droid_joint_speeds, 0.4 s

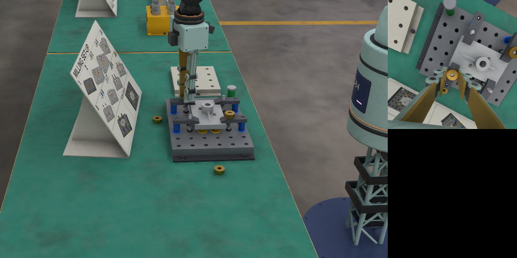R joints -3 44 115 0 21 166, 725 40 94, 0 0 -100, -29 96 0, 29. Torso joints 221. Camera 902 1644 904, -11 -86 -50, -99 11 3

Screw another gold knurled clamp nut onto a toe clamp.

[0.00, 0.00, -0.01, -0.02, 0.03, 0.02, 0.75, 0.000]
